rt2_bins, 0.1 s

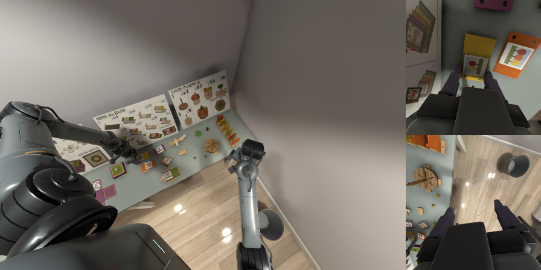R 463 5 226, 0 0 -100, 0 -100 0, 94. L 145 553 19, 0 -1 -100, -41 -91 1, 55. Base. Camera 209 38 923, 35 27 -90, 62 -79 0

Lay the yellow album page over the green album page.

0 128 128 128 128 128 128 0 128 128 130 128 128 128 134 128 128 128
